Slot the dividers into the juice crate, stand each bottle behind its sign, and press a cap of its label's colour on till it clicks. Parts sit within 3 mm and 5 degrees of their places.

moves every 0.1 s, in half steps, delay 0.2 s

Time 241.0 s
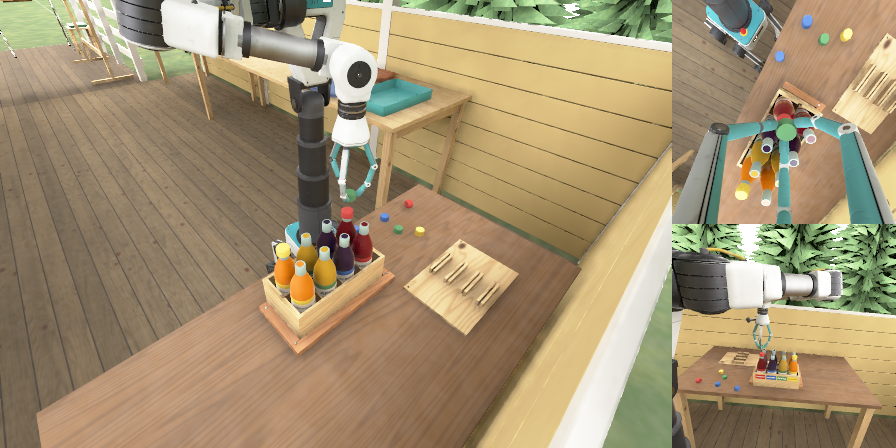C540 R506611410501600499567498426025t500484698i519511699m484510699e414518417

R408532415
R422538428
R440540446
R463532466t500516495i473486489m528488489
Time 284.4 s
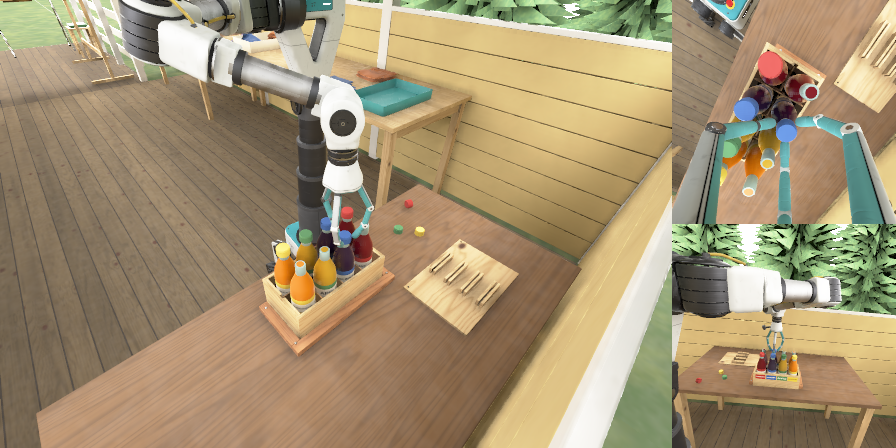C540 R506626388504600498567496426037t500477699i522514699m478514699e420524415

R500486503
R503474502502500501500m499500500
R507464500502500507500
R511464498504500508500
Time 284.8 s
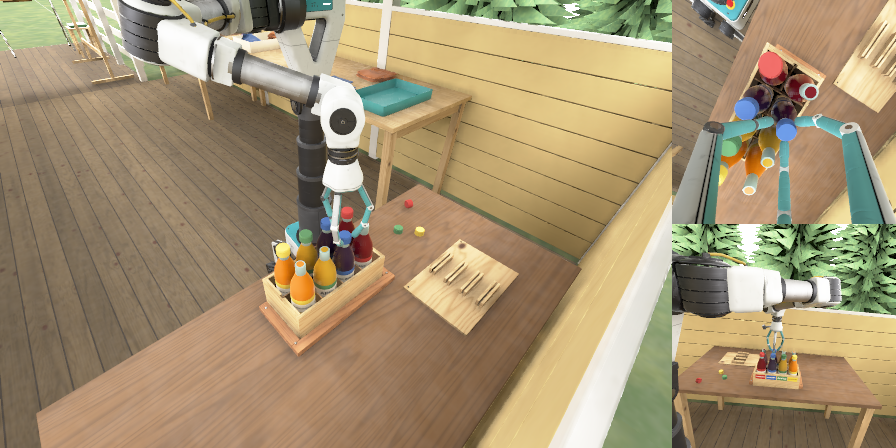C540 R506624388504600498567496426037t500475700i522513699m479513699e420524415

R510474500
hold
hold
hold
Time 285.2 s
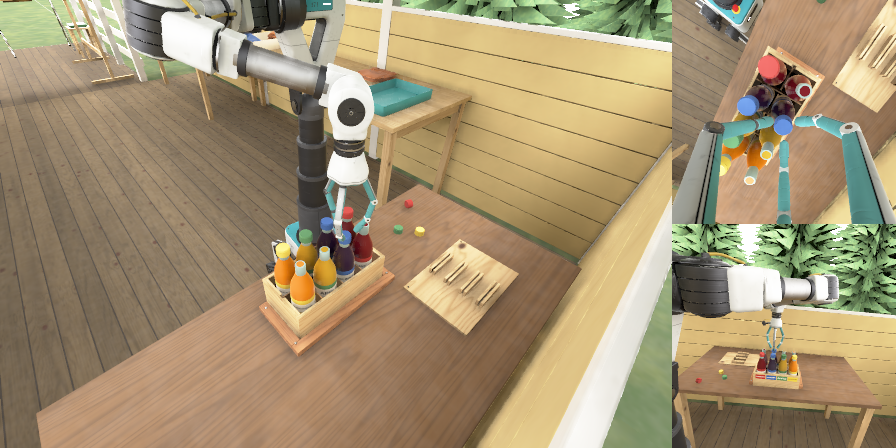C540 R508620388500600500567500426037t500475700i522513699m478513699e423522415

hold
Rt500506501i494496501m506497501
Rm505497501
Rt500507500i494496500m506496501
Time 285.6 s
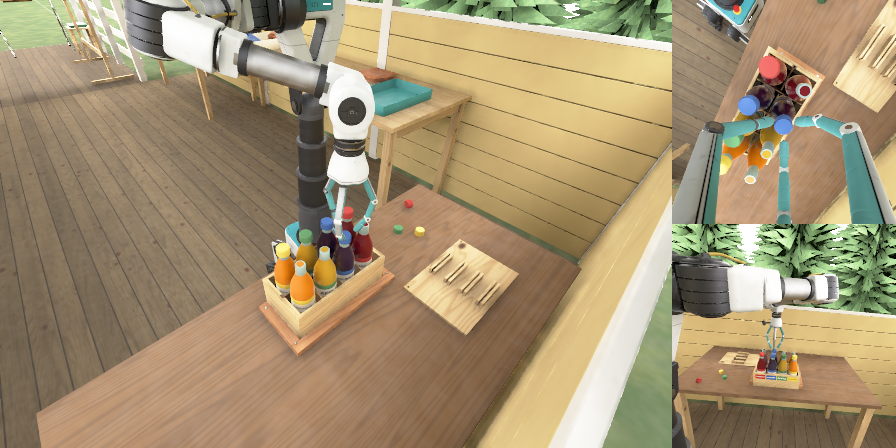C540 R508620388500600500567500426035t500476700i521512700m479512699e423522415

Rt500509499i492495499m507496500
Rt500508499m507496499
hold
hold
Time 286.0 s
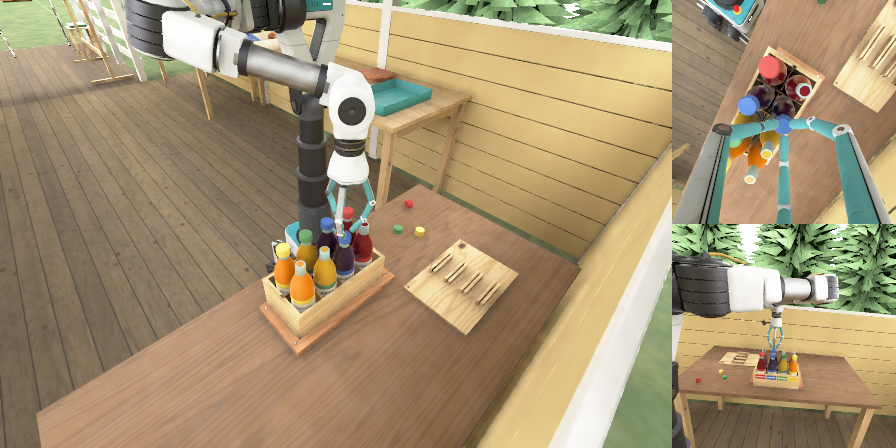C540 R508620388500600500567500426013t500488700i511506699m488507700e423522415

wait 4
R499498502
hold
hold
hold
R499504502
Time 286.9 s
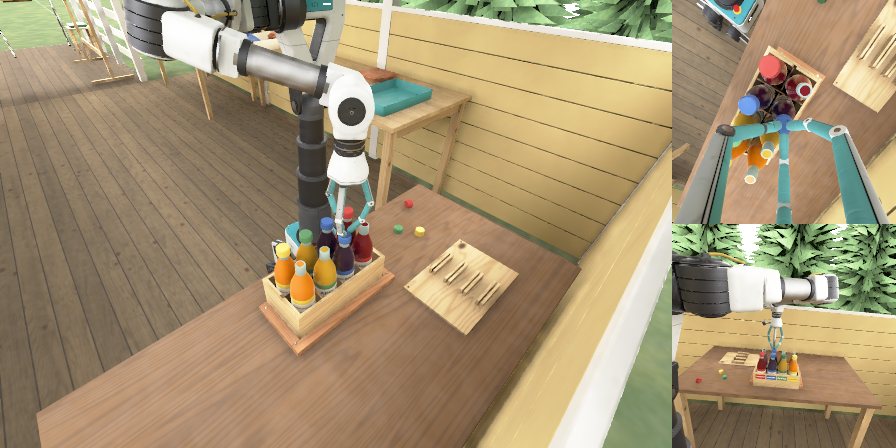C540 R507620387500600500567500426009t500489699i509505699m490506699e423522415

R498512503
R498520503
R499524502
R499530502i500501501m501499501
R499536502t500500501m502499501e505514496
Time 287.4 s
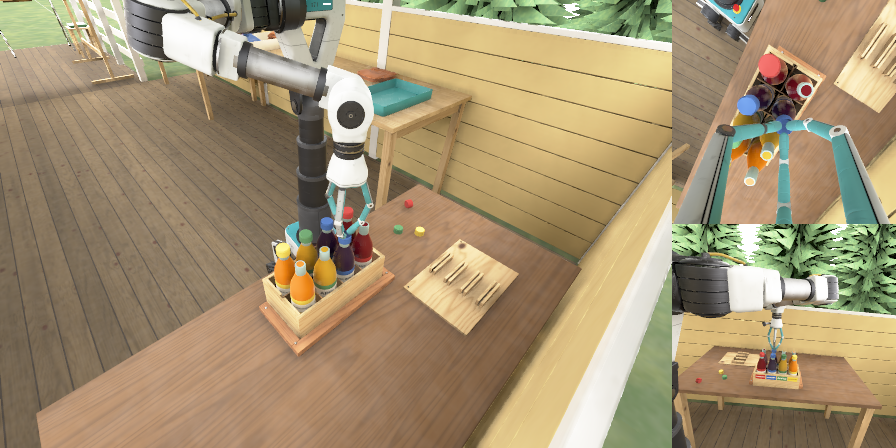C540 R507621387500600500567500426009t500489699i509505699m490506699e423523415

R499536502i500502502m502499502e504512498
R498534503t500501502i500503502m503499502e500510500
R498524503i500504502m502500501e500508500
R498514503i501505502e497502500
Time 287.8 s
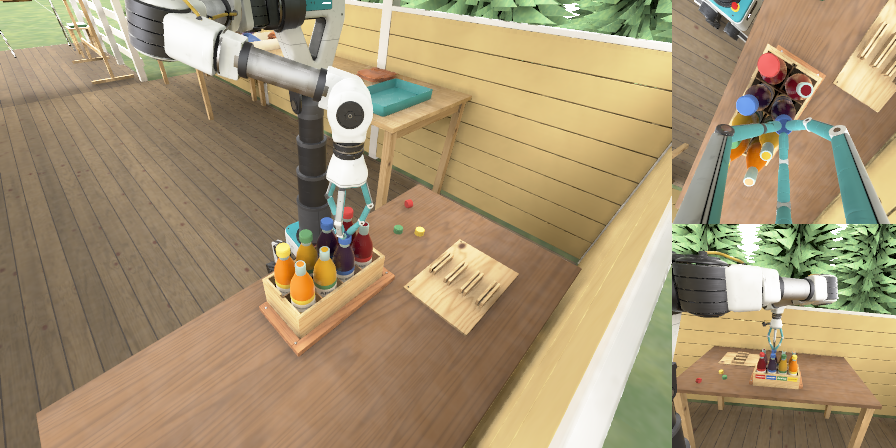C540 R507621387501600499567499426009t500488699i509504699m490505699e424523415

R499504502
R499494502
Ri500500499
R499494504i501499498
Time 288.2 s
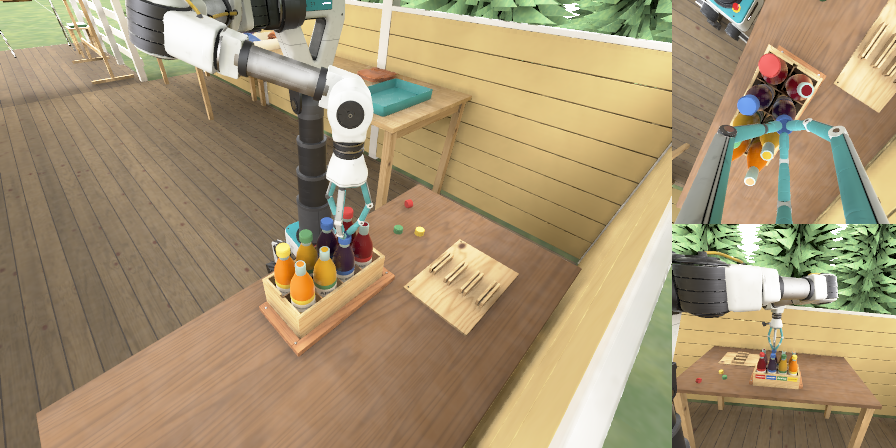C540 R507621387500600500567500426008t500490700i509506700m491506700e423522415

hold
Ri500499500
Ri500500501
hold
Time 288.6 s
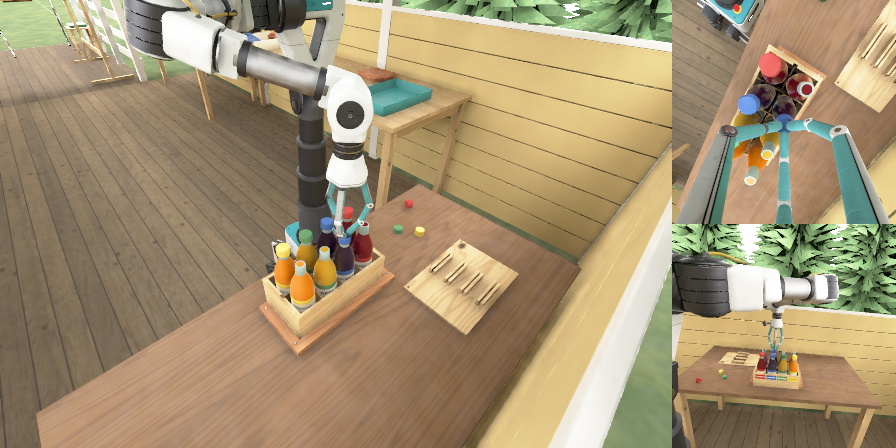C540 R507621387500600500567500426008t500490701i510505699m492505700e423522415

hold
Rt500499498m499500499
Rt500494498i505503500m494503499
Rt500488499i509506500m489506500
Rt500485500i513508500m486508500
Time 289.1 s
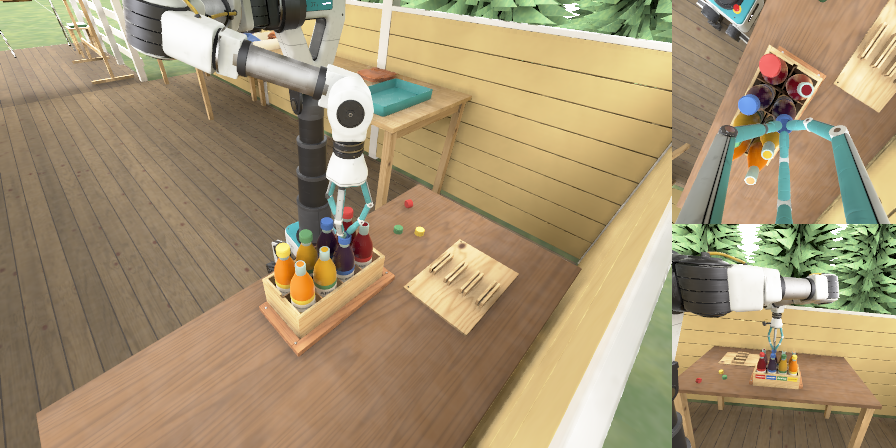C540 R507621387500600500567500426008t500489700i510505700m491505700e423522415

hold
Ri505503500
R500498503
R500504503
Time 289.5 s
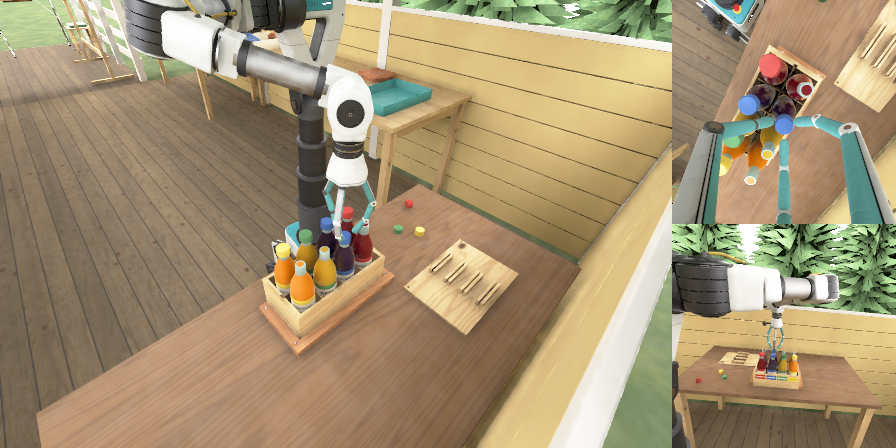C540 R507621387500600500567500426040t500473699i523513700m477513699e423522415

R502512504
R501518506
R501520506
R501516506
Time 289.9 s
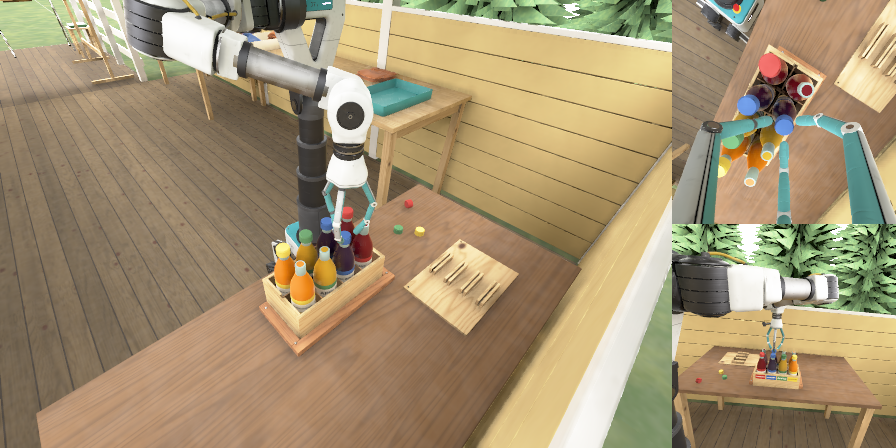C540 R507622388500600500567500426041t500473699i523514700m476514699e423523415

R502510504
hold
hold
hold
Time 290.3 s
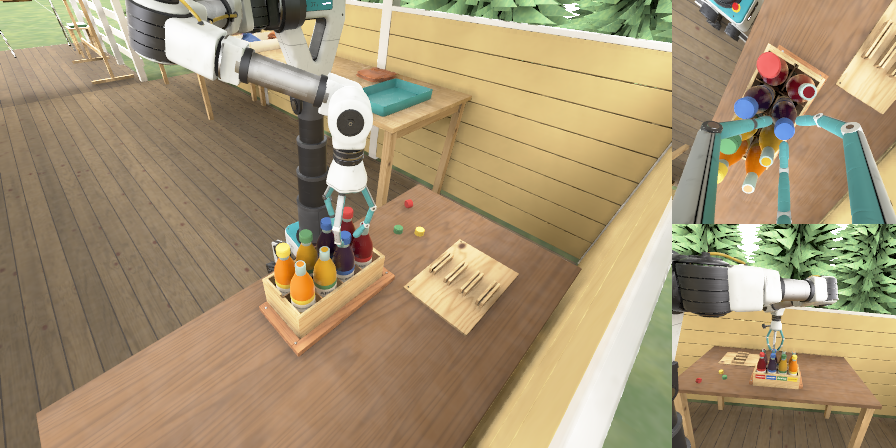C540 R507625388500600500567500426041t500473699i523514700m476514699e424524415

hold
R500498503t500504500i495497500m504498500
hold
Rt500504500m504498500
Rt500504500i495497500m504498500
Rt500504500m504498500
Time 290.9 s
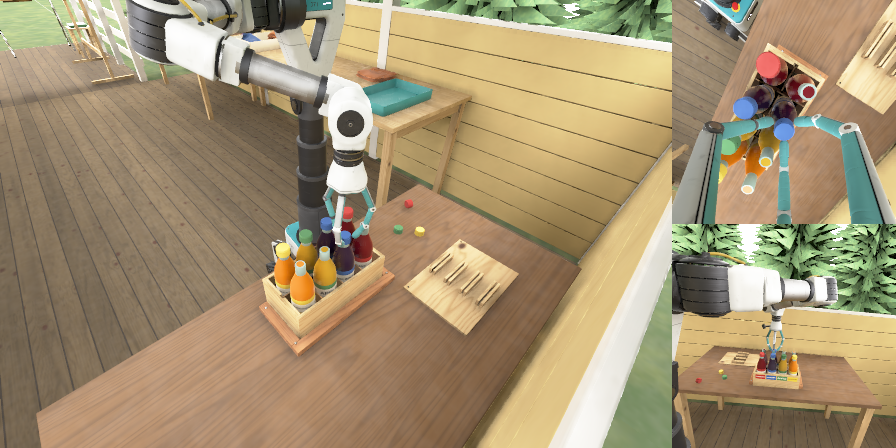C540 R507625388500600500567500426033t500476699i519511700m480512699e424524415

Rt500504500i499500500m500499500
Rt500504499i494496498m505497498
Rt500513496i482489493m517490494
Rt500521492i471483487m529483488
Ri472485488m527484489
R500494503t500516494i476488490m521487491
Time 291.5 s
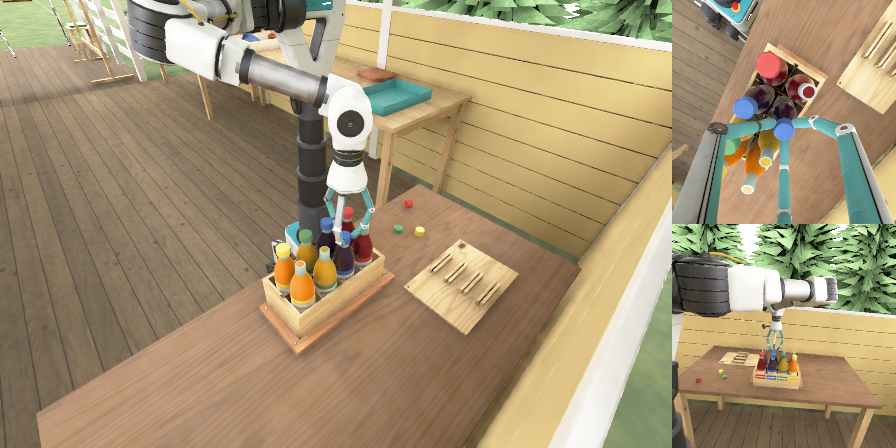C540 R507625388500600500567500426026t500481699i517509699m483511699e424524415

R502492504497500498500t500515495i477488491m521487492
R503488502
R503488502495500496500t500516495i476486490m523486491
R503486502t500519494i473485488m526485489
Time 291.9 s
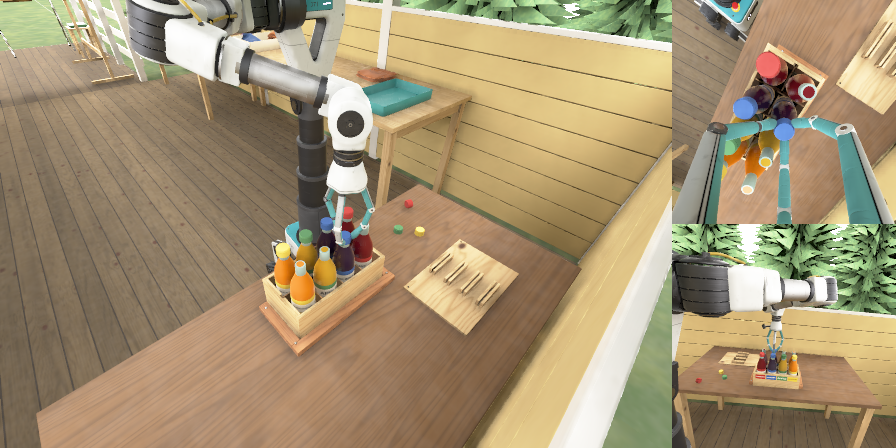C540 R507625388501600499567499426025t500481698i516510699m483510699e423524415

R503488502497500498500t500521493i470483487m530483487
Rt500522492i469482485m531483486
hold
hold
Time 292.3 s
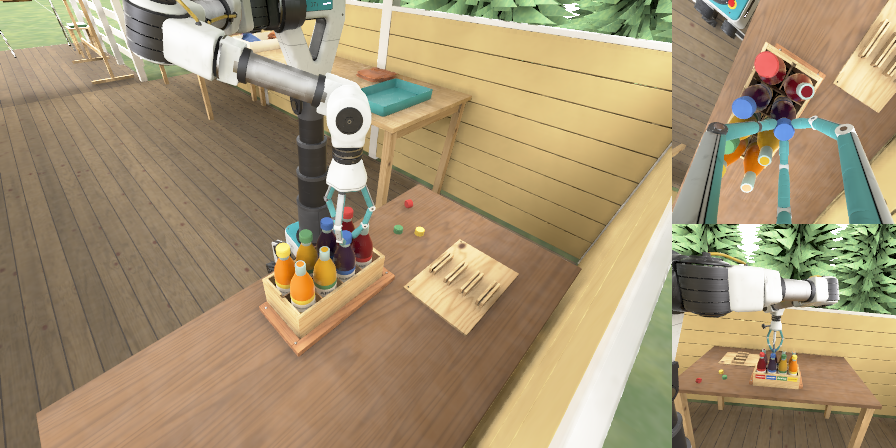C540 R508624387502600498567497426025t500482698i516510699m483510699e422524415

hold
hold
hold
R500494503
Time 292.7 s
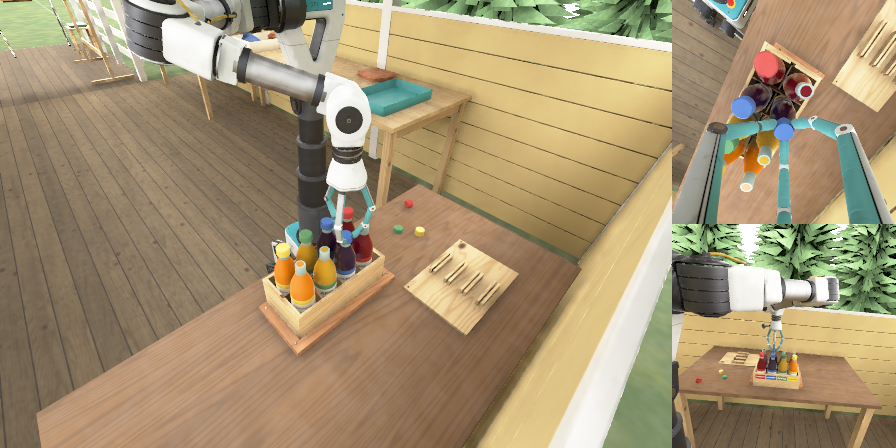C540 R508624387502600498567497426025t500482698i516510699m483510699e422524415

R503496502
R503502502
R502508504
hold
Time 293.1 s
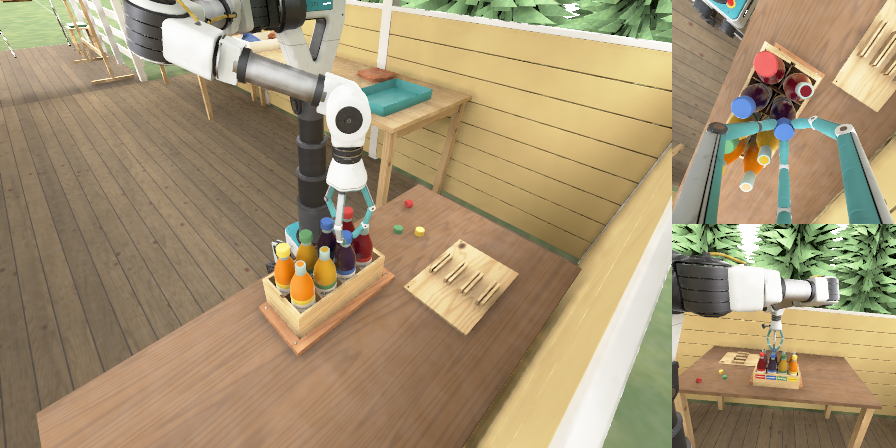C540 R508624387502600498567497426025t500482698i516510699m483510699e422524415

R499502504
Rt500514496i477487491m523488491
Ri478487491
Rt500515495i476486490m525487490
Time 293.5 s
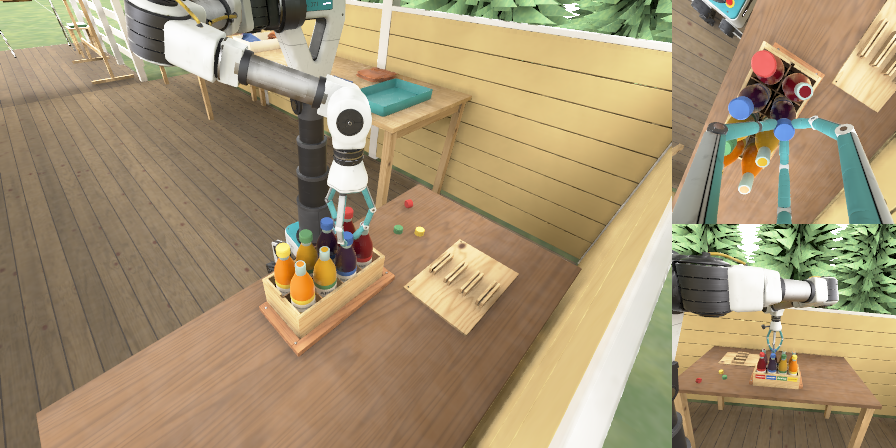C540 R508625387502600497567496426025t500482698i516510699m483511699e423524415

Rt500518494i473484488m528486488
R498498503t500521492i469481485m532483485
R498494503
R498490503t500521493
R499486504t500514496i477487491m523488491
R499486504t500515496i476486490m524488490
Rt500518494i473485488m527486488
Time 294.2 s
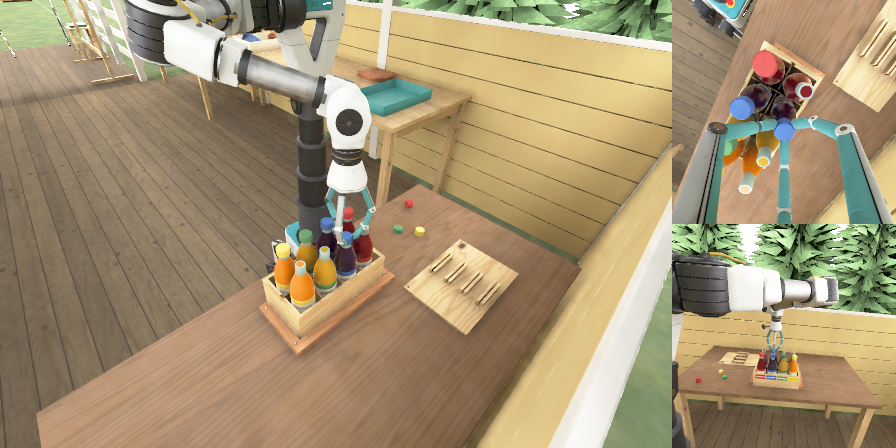C540 R508625387502600498567497426025t500482698i516509699m483511699e422524415

Rt500521493i470483486m530484487
Rt500522492i468483485m531483486
hold
hold
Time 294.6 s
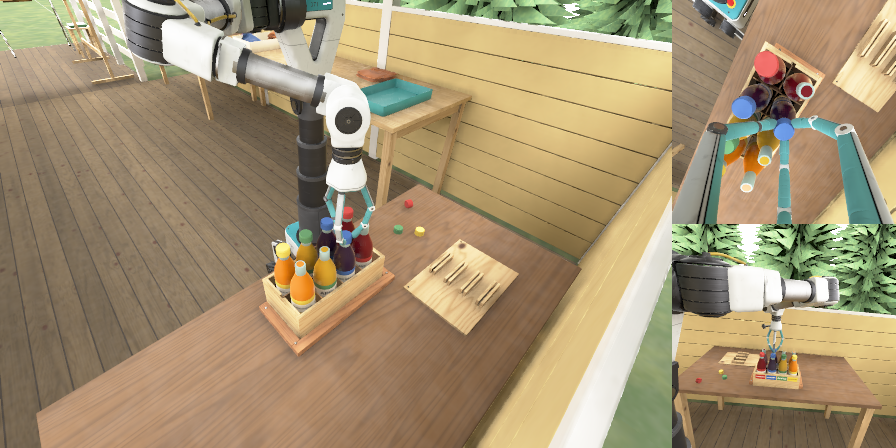C540 R508624387502600498567497426025t500481698i516509699m483510699e422524415

hold
hold
hold
hold
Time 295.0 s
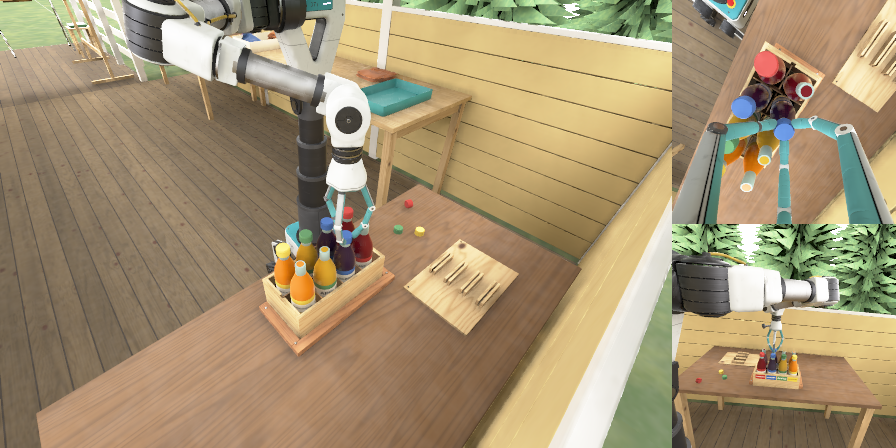C540 R508624387502600498567497426025t500482698i516510699m483510699e422524415

R500492503
hold
hold
R502494504
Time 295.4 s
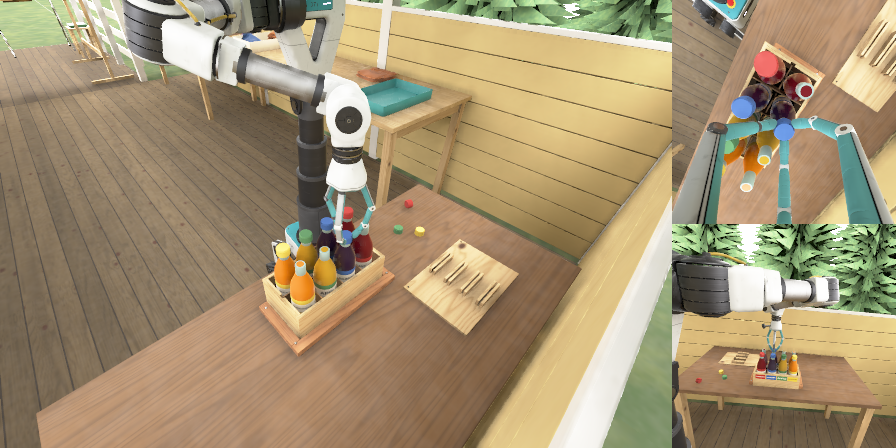C540 R508624387502600498567497426025t500482698i516510699m483510699e422524415

hold
R504494505
R502496504t500521493m532484485
R502502504
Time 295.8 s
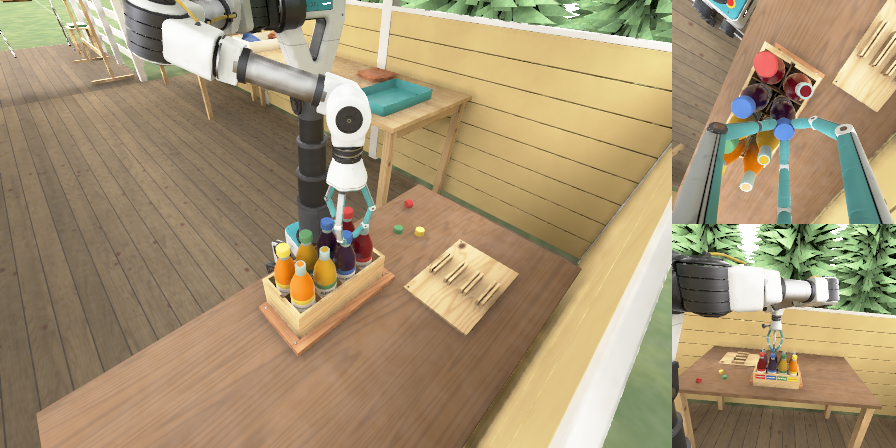C540 R508624387502600498567497426025t500482698i516510699m483510699e422524415

R500508503
hold
hold
Rt500515495i475486489m526487489
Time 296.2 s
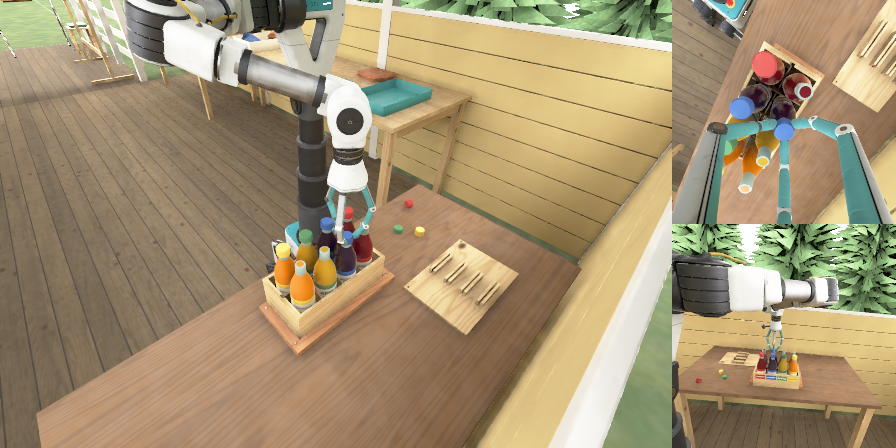C540 R508625387502600497567497426025t500482698i516510699m483511699e423525415

Rt500513496i477487490m523489491
hold
Rt500511497i480489493m520490493
Rt500505499i492495498m509496498
Rt500499500i501500500m500501500
Rt500499500i501500500m499500500
Rt500498500i501501500m499501500
Rt500498500i501501500m499501500
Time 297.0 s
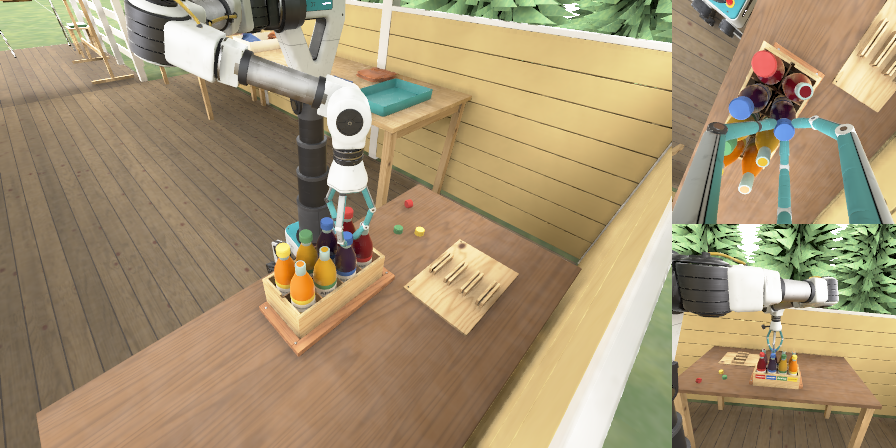C540 R508625387502600497567496426028t500480698i517511700m481512700e423525415

Rt500496500i504502500m497502500
Rt500494501i507503500m494502500
Rt500495501m496502500
Rt500496501m498501500
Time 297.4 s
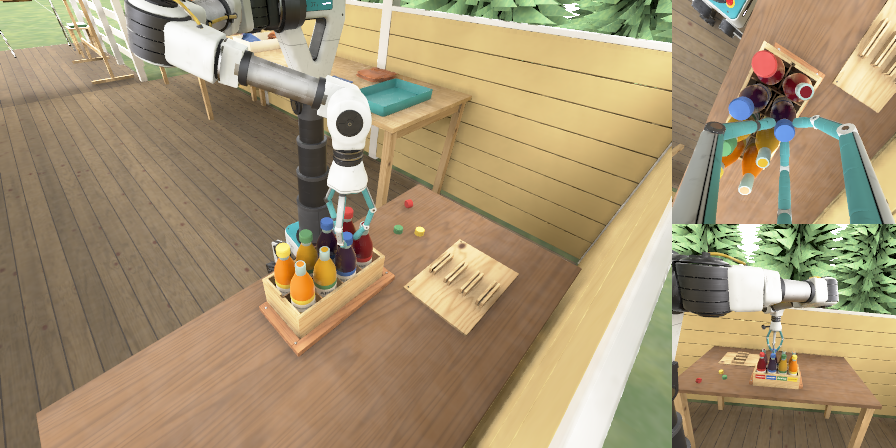C540 R508626387502600497567497426035t500477699i520512700m479514700e423525415

R500496503t500498500
R500480503
R502458504e490478503
R504446508
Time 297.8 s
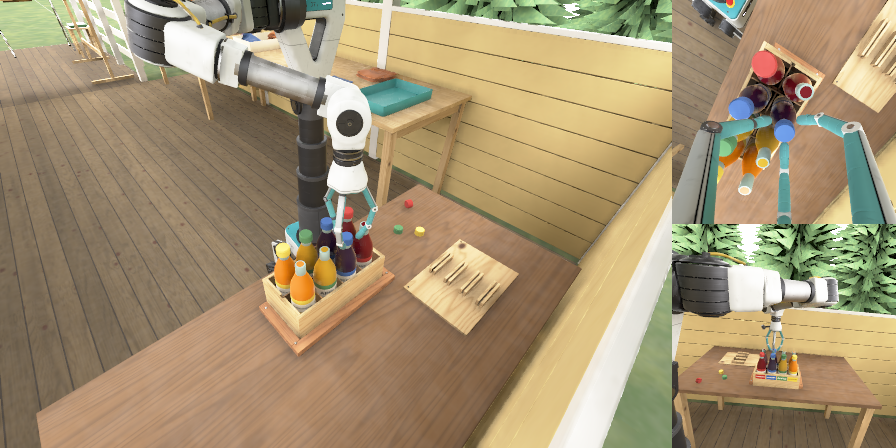C540 R508625387502600497567497426044t500472699i525514700m475515700e422525415

R508448513
R521464533
R540480554
R558494580
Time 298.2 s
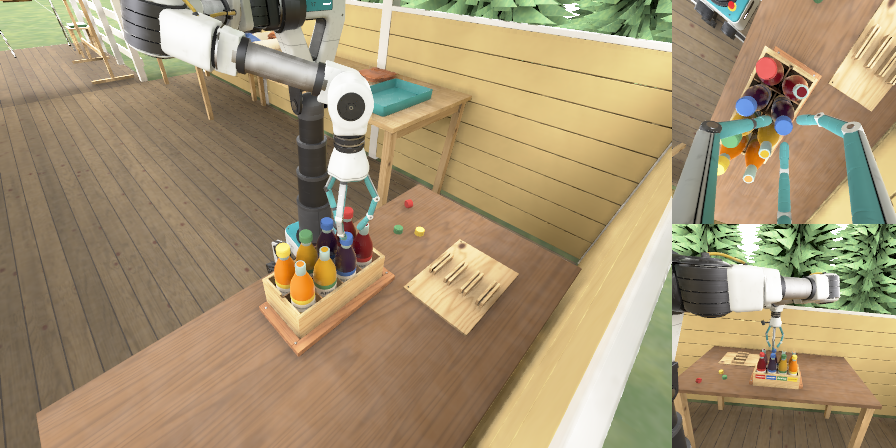C540 R509617389503600497567496426044t500471699i525514700m475515700e422521415

R574500599502500501500e558496493
R581506609
R583510613502500501500
R582520615
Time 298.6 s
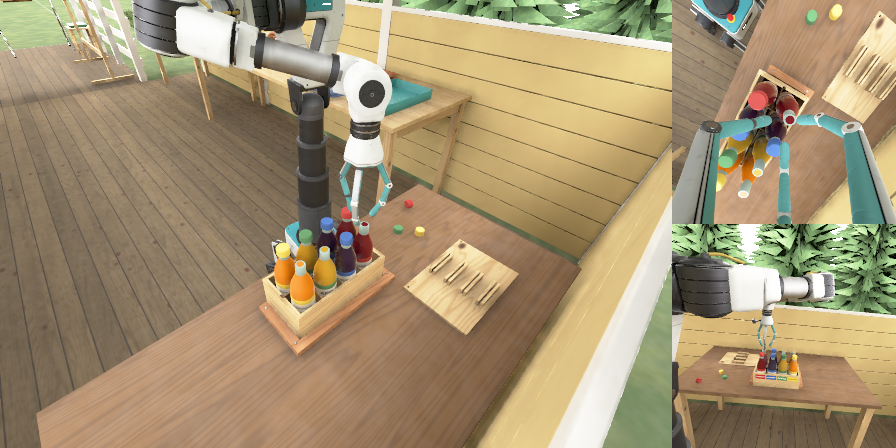C540 R518617401502600498567497426044t500471699i525514700m475515700e428520414

R582530612502500501500e586516498
R580542608e590522502
R575554604502500501500
R571568599502500501500
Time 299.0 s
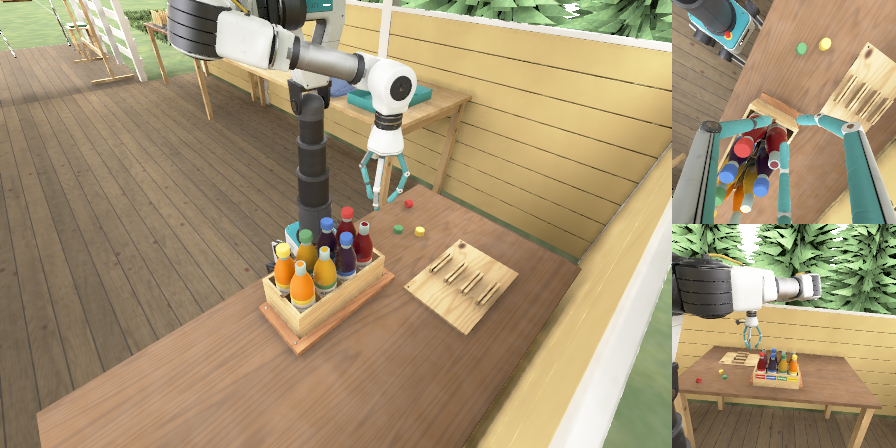C540 R534622421501600498567498426044t500471699i525514700m475515700e446522414

R567578594
R565588587503500500500
R560596581e584564524
R553604576
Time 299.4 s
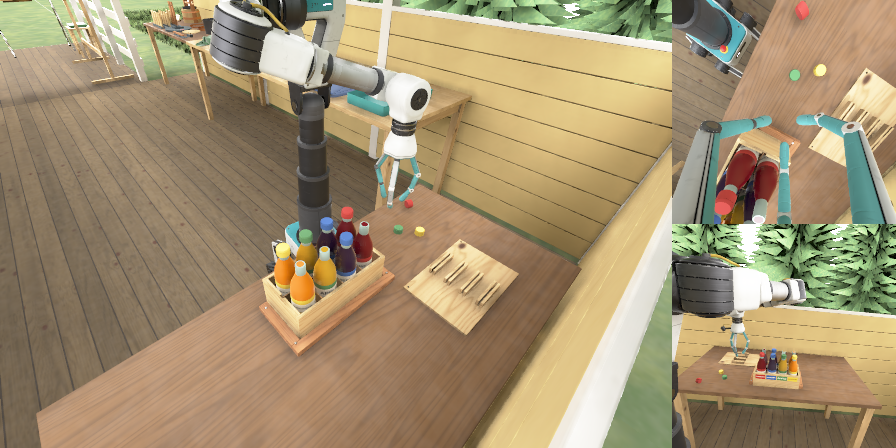C540 R545634436500600499567499426044t500471699i525514700m475515700e461530416

R549610568500500500500
R542616558
R533616546
R521604533e535568530
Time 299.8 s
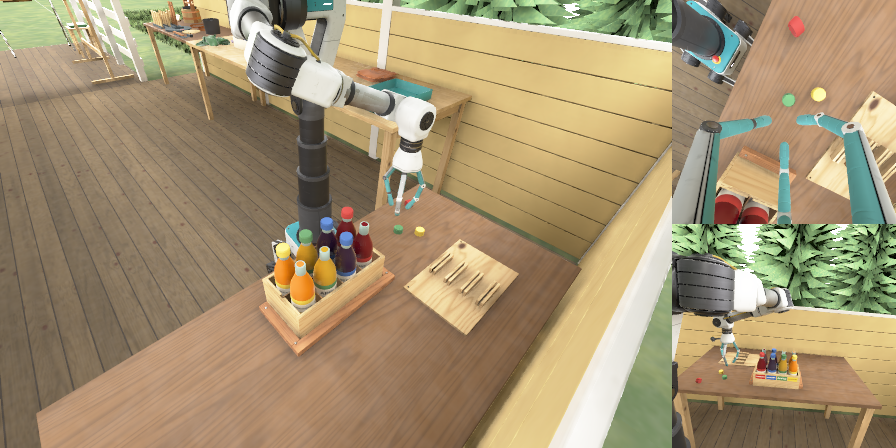C540 R554652448499600500567500426044t500471699i525514700m475515700e474542421

R512582521e522552524
R506552509e509532514
R501526506e502518507
hold
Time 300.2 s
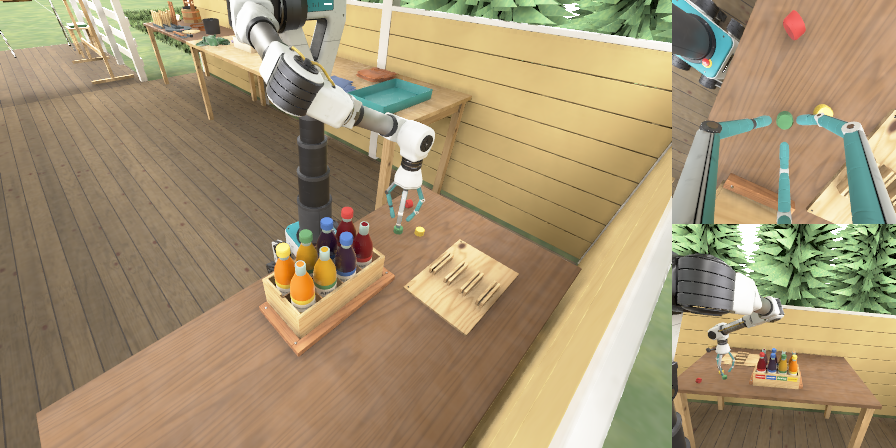C540 R556668452499600500567501426044t500471699i525514700m475515700e480552426

hold
hold
R500512503
R502526501
R499534502
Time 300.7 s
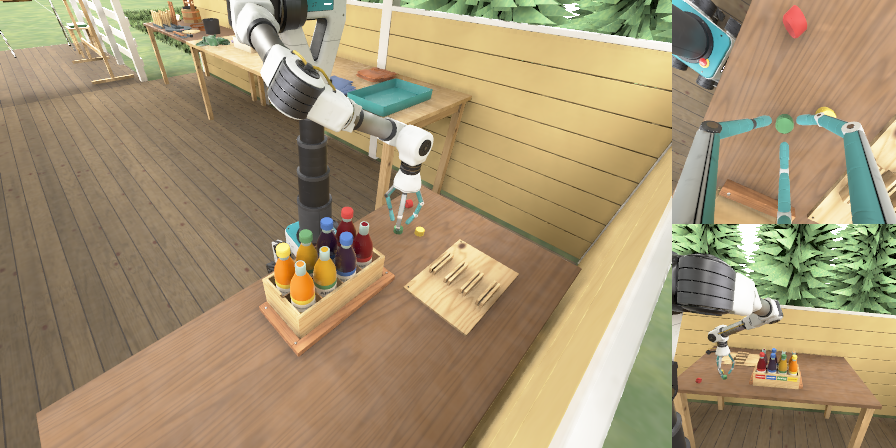C540 R556669452500600500567500426044t500471699i525514700m475515700e480553426

R500532500
R500522503
hold
hold
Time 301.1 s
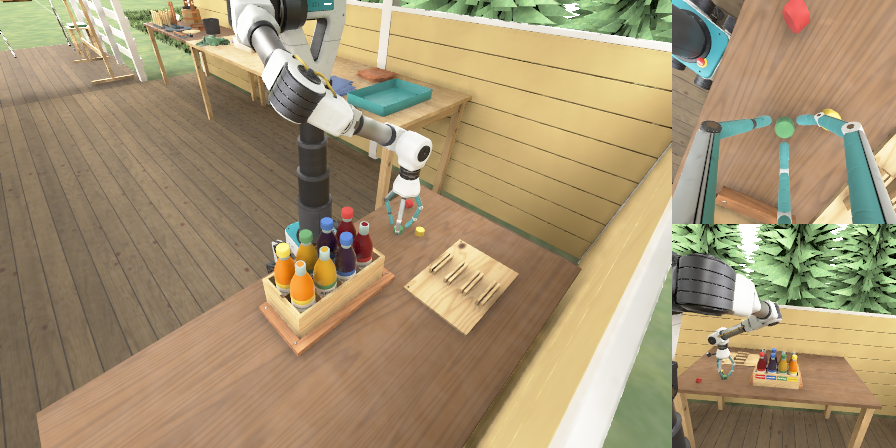C540 R556674451500600500567500426044t500471699i525514700m475515700e480557427

hold
hold
Rt500505500i495497500m504497500
hold
Rt500505500i495497500m504497500
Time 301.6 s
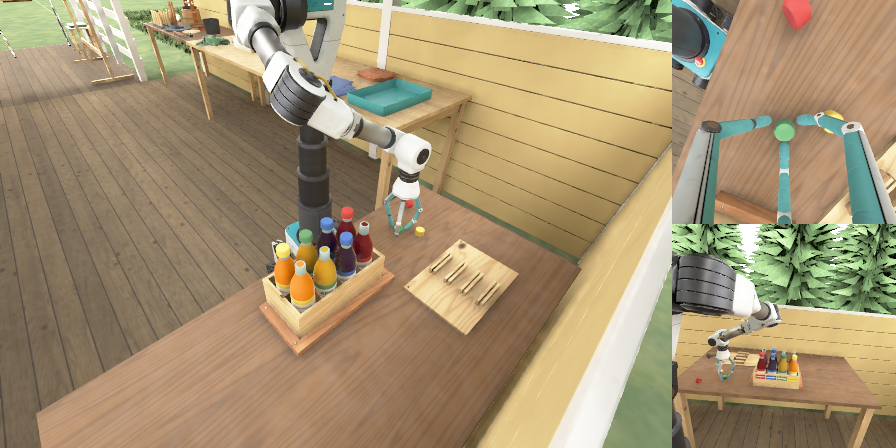C540 R556675452500600500567500426044t500472699i525514700m476515700e480557428

Rt500504500i495497500m505497500
Rt500504500i495497500
Rt500504500i495497500m505497500
Rt500503499i495497498m505497498
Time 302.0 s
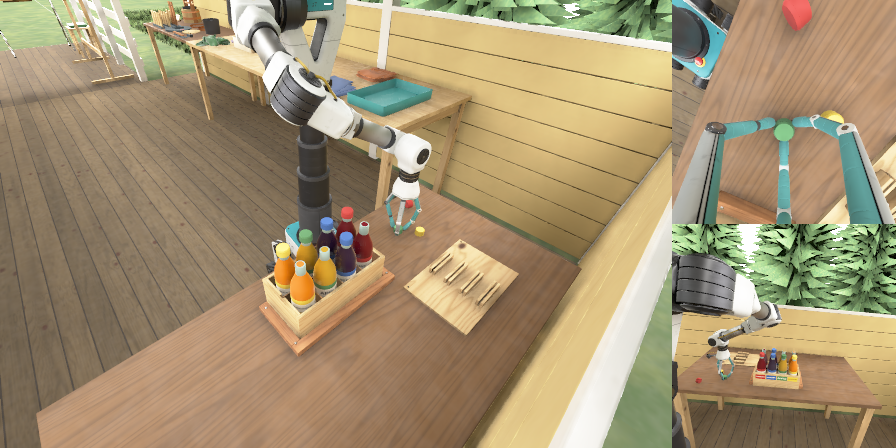C540 R556675452500600500567500426029t500479699i518510700m482511700e480557428

Rt500510496i485492494m514492494
Rt500518494i476487490m523486490
Rt500520493i473485488m526485489
R499486502
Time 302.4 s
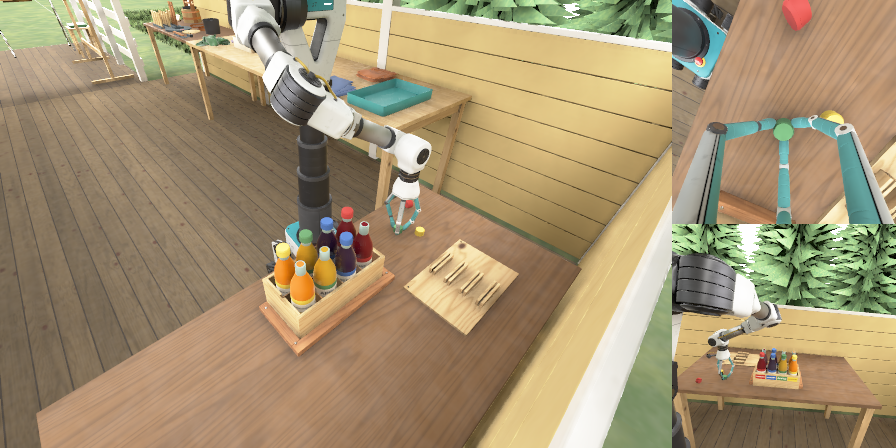C540 R556675452500600500567500426025t500481698i516509699m483510699e480557428

R499462502
R495430494e487454478
R488402486e474434468
R476384472e457420461
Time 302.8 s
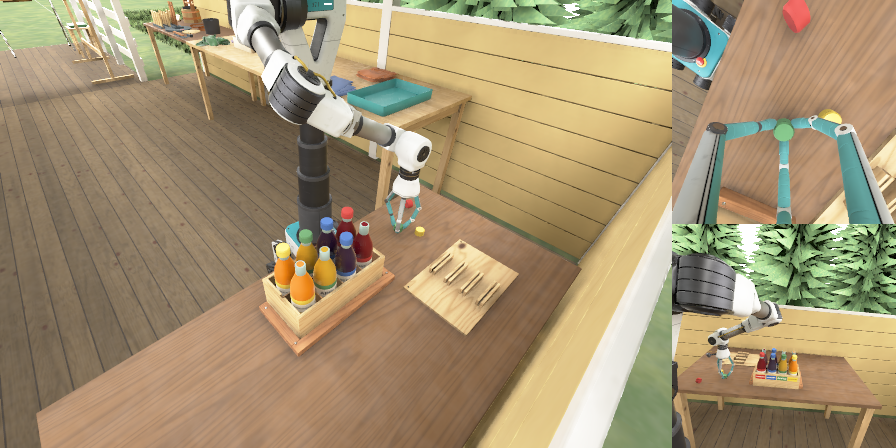C540 R556670451500600500567500426025t500481698i516509699m483510699e479554426

R465378460e445416460
R451382445
R441392432500500500500
R434402422
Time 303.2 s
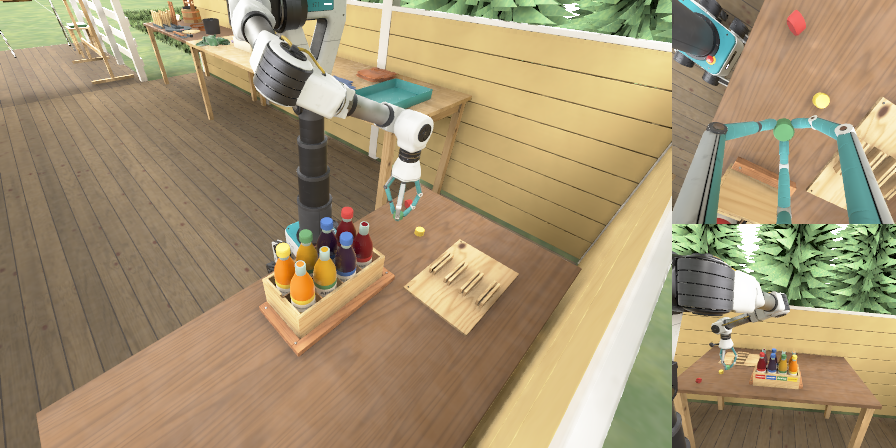C540 R551652445500600500567499426025t500481698i516509699m483510699e471541420

R430410416
R428414415e404438479
R427416414497500500500
R427416414
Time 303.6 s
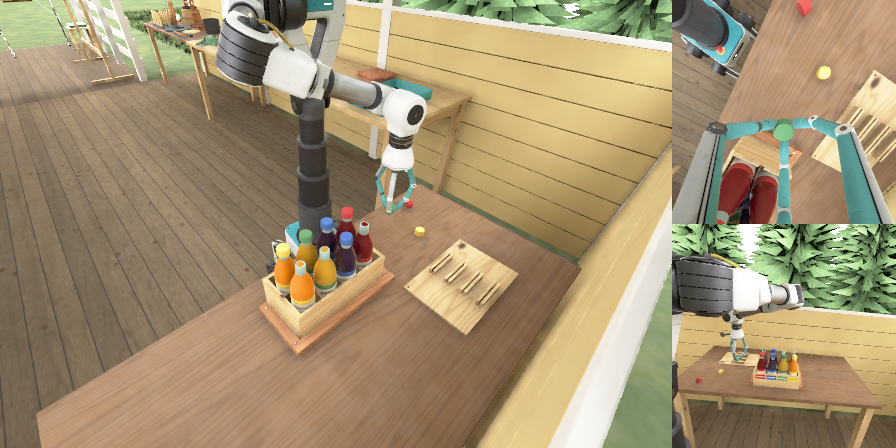C540 R540636431501600500567499426025t500481698i516509699m483510699e455531415

R425418413
R423422409500500500500
R421430408500500500500e405464505
R418440402498500499500e410470508
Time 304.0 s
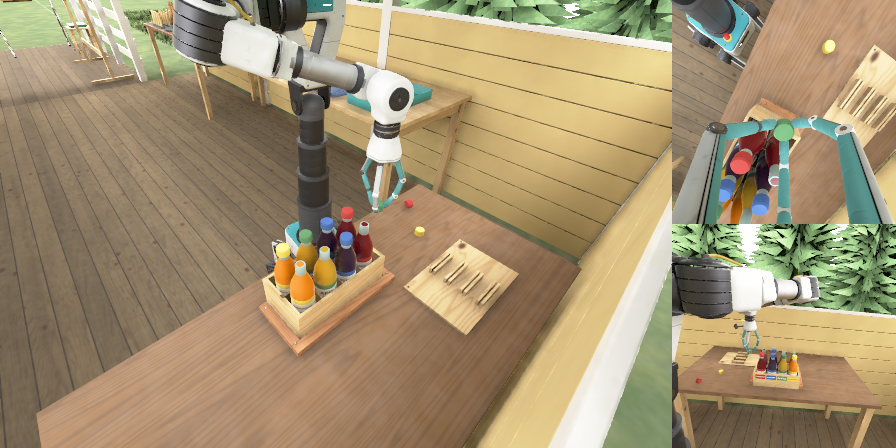C540 R527623416501600499567498426025t500481698i516509699m483510699e439523413

R416454401e416482510
R412472396e419492512
R411488395e432502512
R411502395497500500500e439508512
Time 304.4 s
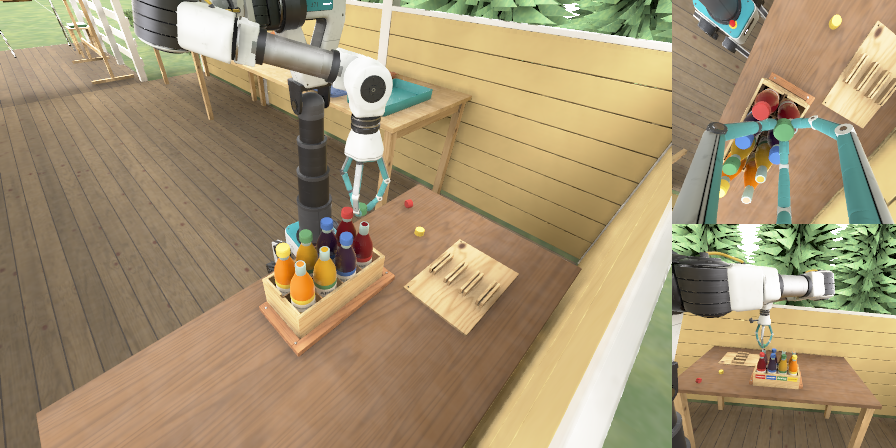C540 R514615399502600498567497426025t500481698i516509699m483510699e424519415

R416512399e446510513
R427518414
R444524434
R464522458
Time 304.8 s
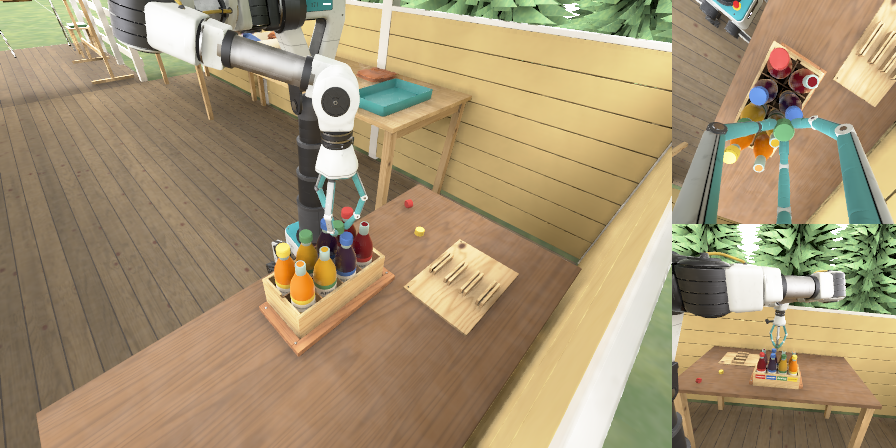C540 R500617382503600498567497426025t500481698i516509699m483510699e415520417

hold
hold
hold
hold
